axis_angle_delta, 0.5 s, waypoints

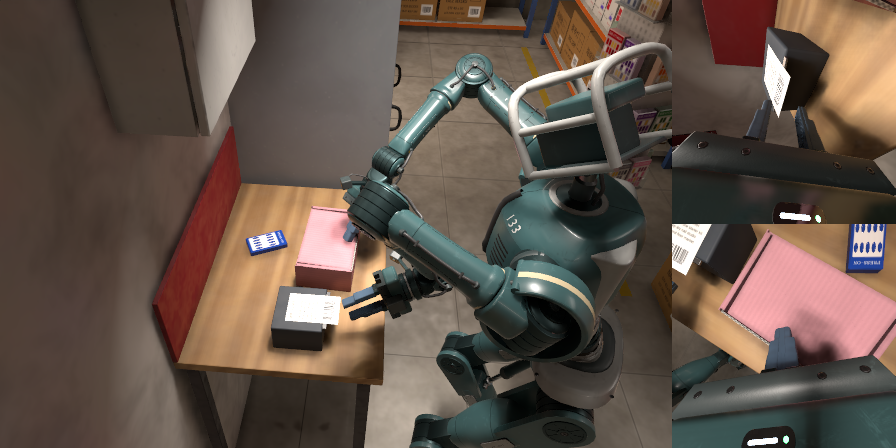R 481 -28 87, 26 46 -85, 87 -49 0, 0. L 388 175 83, 76 53 -37, -36 -13 -93, 34. Base. Camera 137 839 988, 29 -67 -68, -91 -41 1

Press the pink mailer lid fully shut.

right position: 1.0 -1.0 2.6; rotation: 0.04 0.94 -0.34 0.1
left position: 1.6 0.2 -0.1; rotation: 0.16 0.39 0.91 0.1
base: 0.0 0.0 0.0
